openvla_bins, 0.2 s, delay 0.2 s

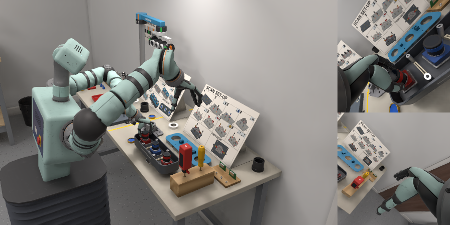R 57 -23 1106, -1 89 46, 87 -22 45, 81, tips 13 -10 103, 18 89 104, 3 90 105. L -120 110 1655, -1 89 45, -84 24 -48, 39, tips 13 -13 105, 17 -65 106, 3 -65 105. Base. Camera 1746, 1 -89 -46

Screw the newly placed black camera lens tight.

128 128 128 128 128 128 255 128 128 128 128 128 128 128 128 128 128 128 128 128 128 128 95 128 130 128 128 128 128 128 128 128 128 128 128
